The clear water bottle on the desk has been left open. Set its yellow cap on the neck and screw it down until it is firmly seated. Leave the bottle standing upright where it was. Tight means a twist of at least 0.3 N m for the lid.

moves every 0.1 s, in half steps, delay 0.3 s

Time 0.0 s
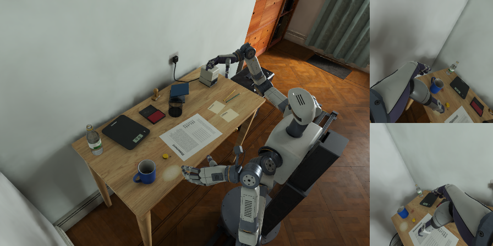C548 R560692520458551425409482538096t515488623i521606624m504606625r487607622l472604602e650740553 L526702376458551575587499549096t515512623i521394624m504394625r487393622l472396602e579751314

hold
R500496500 L500498500
R500490500e500490500 L500490500e500490500
R500478500e500478500 L500478500e500478500
R500468500e500468500 L500468500e503468499
R500460500e500460500 L500460500e500460500
R500452500e498452499 L500450500e496452500
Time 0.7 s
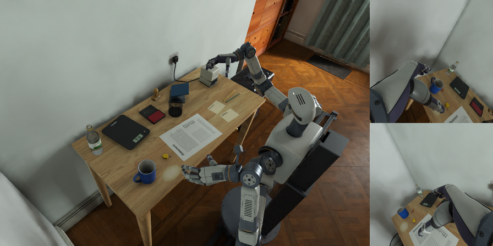C548 R560689520458551425409482538096t515488623i521606624m504606625r487607622l472604602e650737553 L525700376458551575587499549096t515512623i521394624m504394625r487393622l472396602e579748314

R500446500e498448499 L500446500e491448500
R500458500e500458500 L500458500e496460500
R500464500e500464500 L500464500e500464500
R500462500e500462500 L500462500e500462500
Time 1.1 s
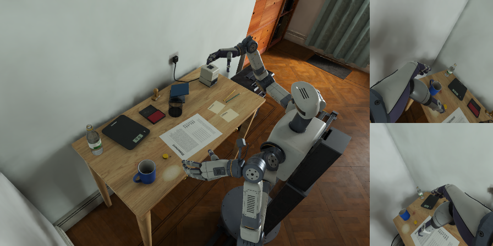C548 R560679520458551425409482538096t515488623i521606624m504606625r487607622l472604602e650727553 L525689376458551575587499549096t515512623i521394624m504394625r487393622l472396602e578738314

R500464500e500464500 L500464500e502464501
R500460500e500460500 L500460500e500460500
R500458500e500460500 L500460500e500460500
R500460500e500462500 L500462500e500462500
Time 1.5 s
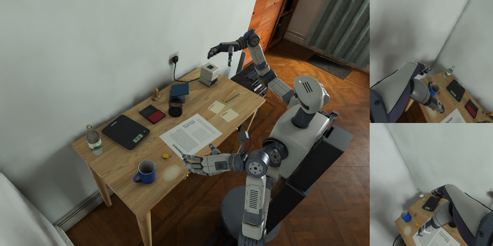C548 R560671520458551425409482538096t515488623i521606624m504606625r487607622l472604602e650719553 L525681376458551575587499549096t515512623i521394624m504394625r487393622l472396602e578730315

R500464500e500464500 L500464500e502464501
R500462500e502460501 L500460500e502460501
R500456500e500456500 L500454500e500454500
R500456500e500456500 L502456501e501456498
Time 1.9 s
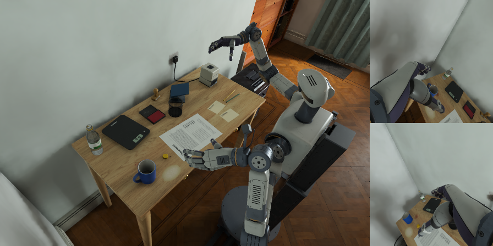C548 R560662520458551425409482538096t515488623i521606624m504606625r487607622l472604602e649711553 L525673376458551575587499549096t515512623i521394624m504394625r487393622l472396602e578722315

R500460500e500462500 L502462501e500462500
R500462500e500462500 L500462500e500462500
R500462500e500462500 L498462499e502462501
R500458500e500456500 L500458500e500458500
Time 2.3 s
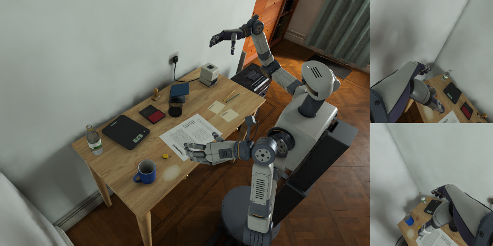C548 R560653520458551425409482538096t515488623i521606624m504606625r487607622l472604602e650702553 L526664376458551575587499549096t515512623i521394624m504394625r487393622l472396602e578713315

R500458500e502458501 L500458500e500458500
R500460500e502460501 L500460500e500460500
R500468500e502466501 L500466500e507466499
R500474500e504472502 L500474500e513472497
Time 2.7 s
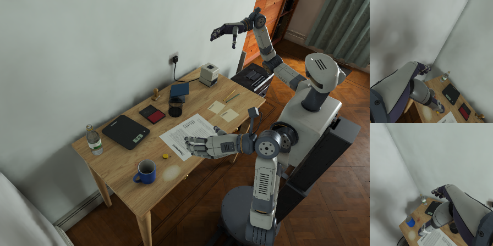C548 R560644520458551425409482538096t515488623i521606624m504606625r487607622l472604602e650693553 L526655376458551575587499549096t515512623i521394624m504394625r487393622l472396602e578704315

R500486500 L500486500e510484498
R500496500 Le500496500
hold
hold
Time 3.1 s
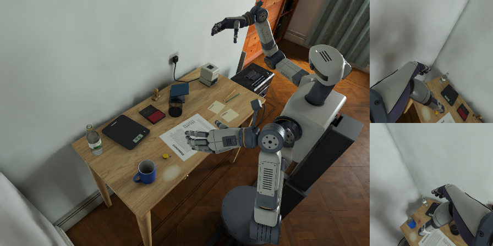C548 R560639520458551425409482538096t515488623i521606624m504606625r487607622l472604602e650687553 L526649376459551575587499549096t515512623i521394624m504394625r487393622l472396602e580698314

R500498500
hold
B500502500
B500508499
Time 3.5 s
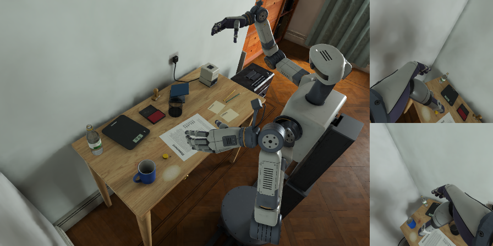C548 R560639520458551425409482538096t515488623i521606624m504606625r487607622l472604602e650687553 L525649376458551575587499549096t515512623i521394624m504394625r487393622l472396602e579698314

B500518498
B500529497
B500539497
B499548496
B499555495
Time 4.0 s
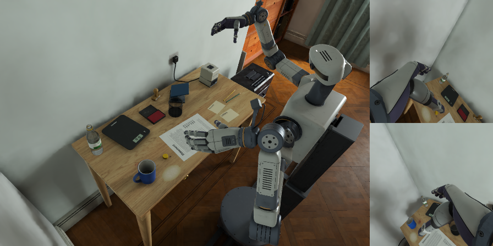C548 R558639518458551425410482539096t515488623i521606624m504606625r487607622l472604602e646687548 L523649374459551575587499549096t515512623i521394624m504394625r487393622l472396602e574698310

B499560494
B499564494
B499567493
B498568493
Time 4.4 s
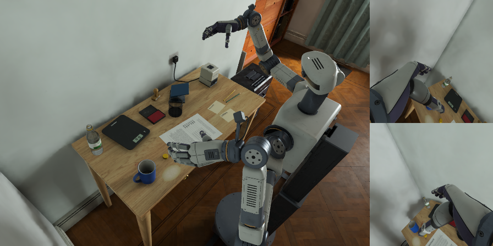C548 R544639502457551426410482540096t515488623i521606624m504606625r487607622l472604602e632687531 L507649359460551576588499548096t515512623i521394624m504394625r487393622l472396602e557698294

B497567494
B497565494
B497562494
B497556495
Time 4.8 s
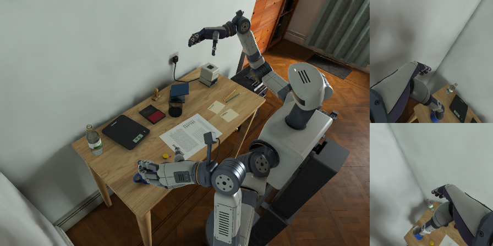C548 R525639483456551427411482542096t515488623i521606624m504606625r487607622l472604602e615687510 L485649341461551577589499546096t515512623i521394624m504394625r487393622l472396602e535698275

B498549495
B498542496
B498533497
B498523498
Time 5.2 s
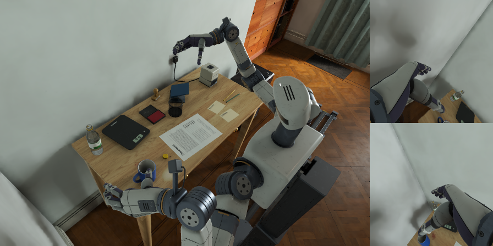C548 R509639465454552427411482543096t515488623i521606624m504606625r487607622l472604602e600687492 L467649324463551577590499544096t515512623i521394624m504394625r487393622l472396602e516698258

B499512499
hold
hold
hold
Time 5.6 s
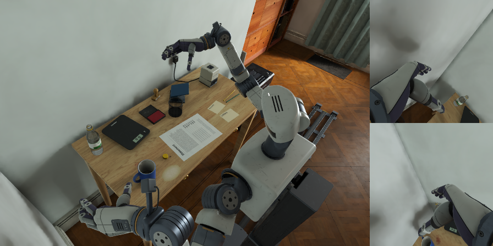C548 R501639456454552428412482544096t515488623i521606624m504606625r487607622l472604602e593687484 L457650315463551578590499543096t515512623i521394624m504394625r487393622l472396602e508698251

hold
hold
hold
hold
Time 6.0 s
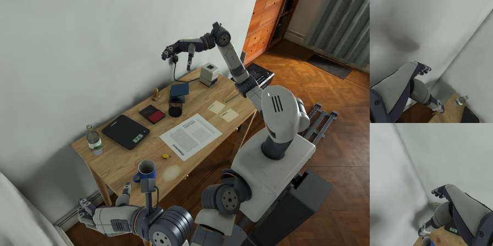C548 R502639458454551428412482544096t515488623i521606624m504606625r487607622l472604602e594687484 L458649316463551577590499543096t515512623i521394624m504394625r487393622l472396602e508698251

hold
hold
hold
hold
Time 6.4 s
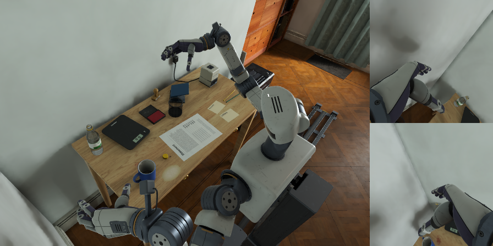C548 R501639457454551428412482544096t515488623i521606624m504606625r487607622l472604602e593687484 L458649316463551578590499543096t515512623i521394624m504394625r487393622l472396602e508698251

Li501500500r500507501l500501501
Li502500500m501500500r500533498l502518507
Lm502500500r502561474l505549500
Li502500500r502555453l507562474
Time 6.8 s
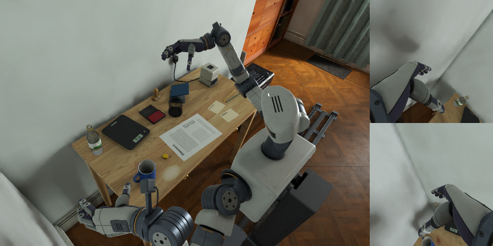C548 R501639457454551428412482544096t515488623i521606624m504606625r487607622l472604602e593687484 L458649316463551578590499543096t515512623i521394624m504394625r487393622l472396602e508698251

Lr504530452l505543454
Lr502507473
Lr500501491l501500480
Lr500500494
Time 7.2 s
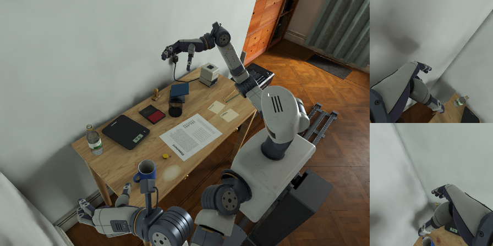C548 R501639457454551428412482544096t515488623i521606624m504606625r487607622l472604602e593687484 L458649316463551578590499543096t515512623i524395624m506394625r490458587l477456591e508698251

Ll501500496
Ri501500500r500494501l500499500 Ll500500498
Ri502500500m501500500r500467498l501482507
Rm502500500r502438474l505451500
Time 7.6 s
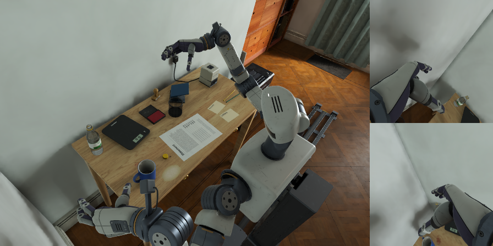C548 R501639457454551428412482544096t515488623i521606624m504606625r487607622l472604602e593687484 L458649316463551578590499543096t515512623i524395624m506394625r490460568l479461561e508698251

Ri502500500m502500500r502445453l507438474
Rr503470452l505457455
Rr501493473l503485459
Rl500500481
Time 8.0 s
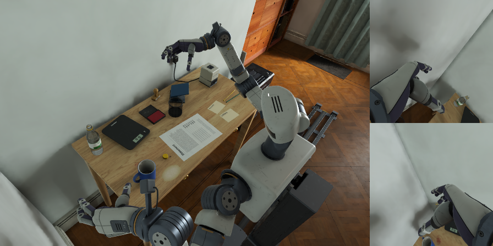C548 R501639457454551428412482544096t515488623i523605624m505606625r487555609l474568608e593687484 L458649316463551578590499543096t515512623i524395624m506394625r490460566l479461559e508698251

Rr500500498l501500494
R499512497502500501500t500510501i500486501m500489500r500501495l500500497 L488504510t500497501i500505501m500502500
R498536495504500500500t500512501i500485501m500488500r500501496 L464512529502502501500t500483504i499511503m500509501r500499498l500500499
R497560492508498497500t500513501i500487500m500488500l500500499 L439520548502504501500t500495501i500505501m500503500r500499500l501500500
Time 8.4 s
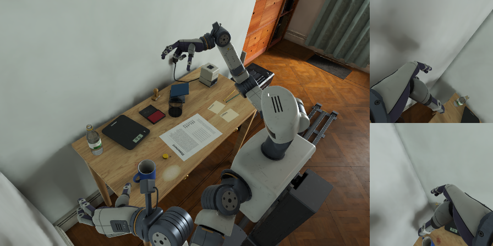C548 R501639457454551428412482544096t515488623i524605624m506606625r490539570l478539562e593687484 L458649316463551578590499543096t515512623i524395624m506394625r490460566l479461559e508698251

R495578491513498497500t500512500i500489500m500488500 L424526560502504501500t500479503i499510502m500511500r500500498l500500498
R495586488514498498500t500513500i500488500m500488500 L420534568502504501500t500506499i500496499m500499500r500500501l500500501e476484508
R495590488513498497500t500512500i500490500m500488500 L427542571504504502500e475488510
R495588487513496497500t500504500i500495500m500495500 L434550575504504502500e474484512
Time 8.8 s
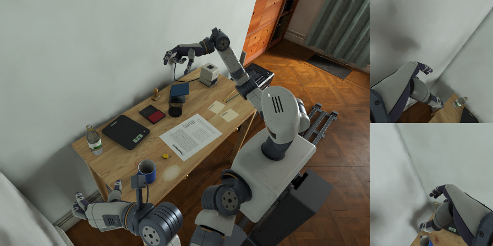C548 R501648455455555430411481542076t515501624i524589625m506593625r490540567l478539559e596693484 L449652323465551579591499542086t515502626i524403626m506399626r490459565l479461559e506696251

R497586487514498498500t500503500i500498500m500495500 L441554576502504501500e476480508
R497588487514498498500t500503500 L446556578504504502500e472480511
R497590487514498498500t500501500i500498500m500499500 L450560580504504502500e464480518
R495588487514498498500t501513498i499493499m500494498r500500498l501500499 L454562580502504501500
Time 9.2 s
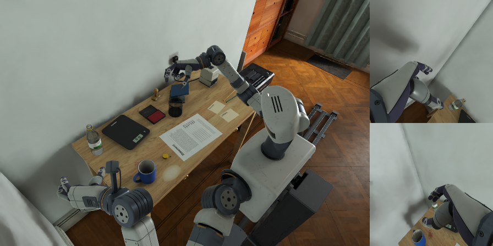C548 R500667453457563435410478539053t515512624i524578626m506581625r490540567l478539560e601704484 L434662338467549581592499538093t515507625i523399626m506399626r490460566l478461560e500692253

R495588487516496499500t500504500i500498500m500498500r500500499l501500500 L459566580502506501500m500499499
R495588488516496499500t500499500i500502500m501500500 L463568580504506502500
R496588489517498497500t499495501m500502501r500500501l500500501 L467570580504506502500
R497590487517498497500 L471572582504506502500
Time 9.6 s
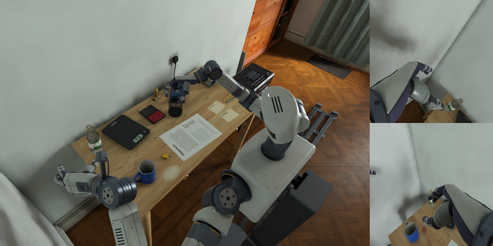C548 R499687450458570442410475535041t516520624i523574625m506576624r490540566l479539559e606713482 L423674356470548583594499535094t515508624i523399626m506399626r490460566l478461560e492687257

R497588487517498497500t500499500 L475572579504506502500
R497590487517498497500e514538480 L473574578504506500500
R496590489519496498500 L468574578504506500500
R495590487519496498500 L465574576504506502500
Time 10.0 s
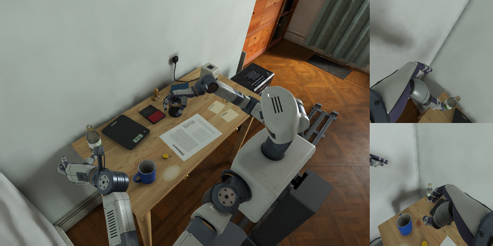C548 R499706448461577450408473530047t515516625i524577625m506578625r490540566l479539560e610720479 L417690373474545585595499530094t515508624i523399626m506398625r490460566l478461560e482683265

R496590489520498496500 L463574575504506502500
R498576490517498497500 L466562564504506502500
R499548493512498499500 L478540540502504501500
R500524496507498499500e502506496 L490520520e488512521
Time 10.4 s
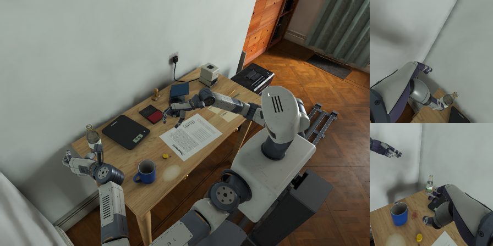C548 R498726446463584460407471523047t515516624i524577625m506578625r490540567l479539560e613727475 L410705390478543588597499525094t515508624i523399626m506398625r490460566l478461560e470681278

R502516496504500500500e500508496 L495512515500502500500e493526514
R501518498504500500500e501510494 L492516512e495536511
R498520499504500500500 L490516515502502501500e497538510
R496520498505500498500 L490518515e498542513
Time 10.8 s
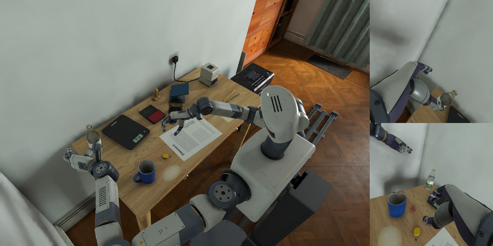C548 R498736445465588467407470520047t515516624i524577625m506578625r490540567l479539560e614730474 L406713398480541589597499522094t515508624i523399626m506398625r490460566l478461560e466684285

R499520497505498498500 L492516516e498542513
R501520498504498500500 L491518513e498536513
R501526498507500499500 L490520520502502501500e500550518
R498540495512498499500 L484536532504504502500e505580531
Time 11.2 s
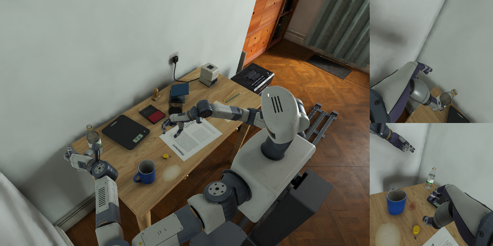C548 R498740444465589470406470518047t515516624i524577625m506578625r490540567l479539560e614731473 L404717402481541589598499521094t515508624i523399626m506398625r490460566l478461560e466693287

R497558492514498498500 L479554543504506500500e508602546
R497570492519498498500 L474566549504506500500e515610561
R497576492524496496500 L474576554504508502500e521604571
R497578492527496495500 L477586556504508502500e523590576
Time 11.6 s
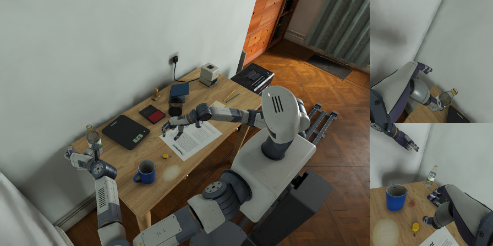C548 R498747444466591476406469515047t515516624i524577625m506578625r490540567l479539560e615734471 L401723407483539590598499519094t515508624i523399626m506398625r490460566l478461560e466708294

R499570493524496496500 L483582552505508503500e519568570
R500556496521496499500 L488570543505508503500e517552560
R499540497516498499500 L493554532504506502500e517540546
R499524497512498499500 L497534519e514528531
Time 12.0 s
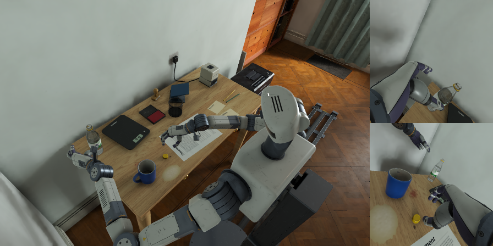C548 R497764443469595491405470507047t515516624i524577625m506578625r490540567l479539560e614739466 L396740418489537592599499512094t515508624i523399626m506398625r490460566l478461560e471727309

R501512498 L500518509e509516518
L499506502500500500500e505508507
hold
hold
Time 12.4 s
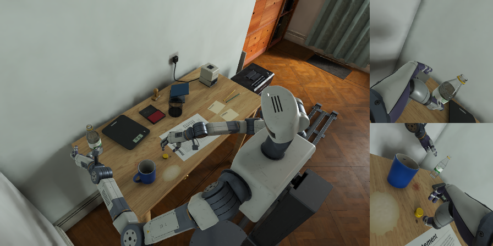C548 R497771443470595501405470502047t515516624i524577625m506578625r490540567l479539560e614741464 L395750424492534594600500509094t515508624i523399626m506398625r490460566l478461560e473733316

hold
R491514500501500494500 L500506518t500495500i500504500m500506500
R483528498500500487500e466490506 L500512536e509520545
R479532497499500479500e452474516 L500518549t500496500i500504500m500506501e517528562
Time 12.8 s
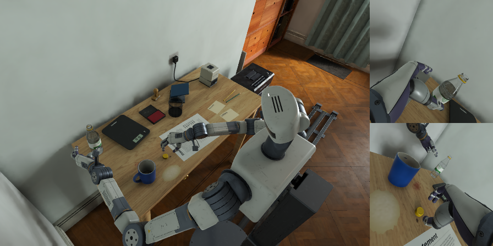C548 R497772442470595501405470502047t515516624i524577625m506578625r490540567l479539560e614741464 L395751425492534594600500508094t515508624i523399626m506398625r490460566l478461560e474733316

R482528500499500475500e445462522 L498520555i500499500m500502500e520526568
R487522498499500475500e447458521 L499518553t500491501i500504500m500505500r500500499l500500499e518520567
R492520498500500478500e451458518 L499516547t500496501i500501500m500502500r500501500e517514562
R492520498501500480500e459468511 L499514538t500489501i500506501m500505500r500500498l501500498e514508554
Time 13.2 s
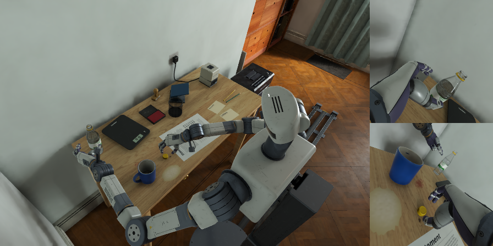C548 R494777442481598500402481502047t515516624i524577625m506578625r490540567l479539560e605736467 L395754432492534594600500508084t515503624i523404626m506404625r490460566l478461560e476738328

R494522499499500484500e467478504 L499512533t500504499i500500499m501498500r500500501l501500500e512504548
R496522498500500491500e483492498 L497510530e509502540
R500522500 L497510523i500498499l500500501e506498532
R500516500 L500506518m500499500e504498524
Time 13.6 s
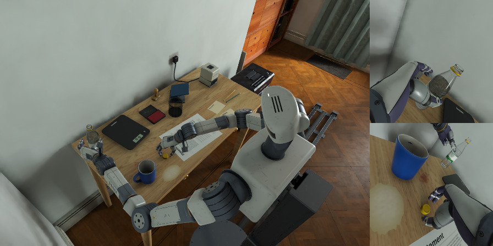C548 R493782442497600500400497502047t515516624i524577625m506578625r490540567l479539560e596729469 L395757442492534594600500508072t515495626i523407626m506408625r490460565l479461558e479740340

R500512500 L500504513
hold
hold
R500500500 L498500499
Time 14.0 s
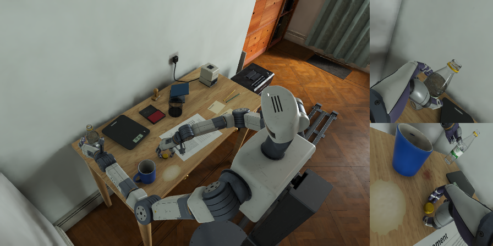C548 R493786442500600500400500502047t515516624i524577625m506578625r490540567l479539560e595730469 L394759447492534594600500508081t515501624i523405625m507405625r490460566l479461559e480739345

hold
hold
R500504500
R500506500
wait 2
R500504500t500505500i500495500m500495500 Lt500495500i500506500m500505500
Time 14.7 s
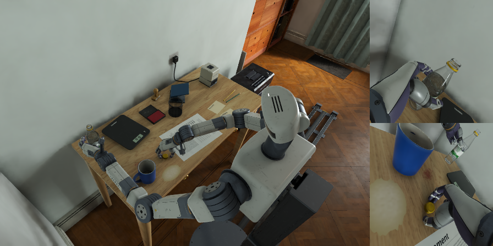C548 R493787442500600500400500502047t515516624i524577625m506577625r490540567l479539560e595730468 L394759447492534594600500508081t515501624i523405625m507405625r490460566l479461559e480739346

R500502500 L496502503
Ri500495500m500495500 Lt500495500i500506500m500505500
Rt500505500i500495500m500495500 L499500502t500495500i500506500m500505500
R499502502i500495500m500495500 Lt500495500i500506500m500505500
Rt500505500i500495500m500495500 Lt500495500i500506500m500505500
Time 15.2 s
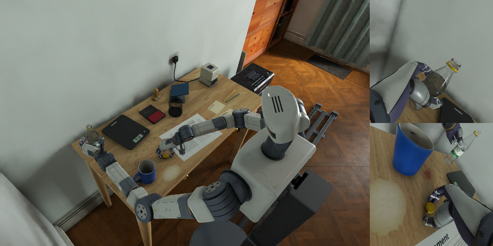C548 R493787442500600500400500502040t515518624i524573625m506573625r490540567l479539560e595730468 L394759448492534594600500509072t515497624i523411625m506410625r490460566l479461559e480739346

Rt500505500i500495500m500495500 Lt500495500i500499500m500505500
Rt500505500i500495500m500495500 Lt500499500i500501500m500501500
Rt500506500i500495500m500495500 Lt500492500i500505500m500503499r500500499l500500499
Rt500501500i500495500m501500500 Lt500484499i500509500m500508499r500500497l500500497
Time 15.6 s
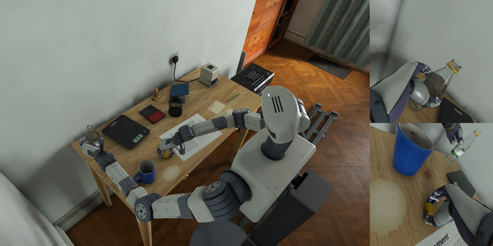C548 R493787442500600500400500502032t515521625i524567625m506567625r490540567l479539560e595730468 L394759448492534594600500509062t515493624i523416625m507415625r490460566l479461559e480739346

Rt500506499i500499499m500498499r500500499l500500499 Lt501477497i499511499m500511498l501500497
Rt501511498i499497499m500496498r500500497l500500498 Lr500500497
Rt501515496i499496498m500494497l501500497 Lt501477497i499513499m499512498r500500497l501499498
Rt501514497m500495498r500500497 Lm499512498l500500498
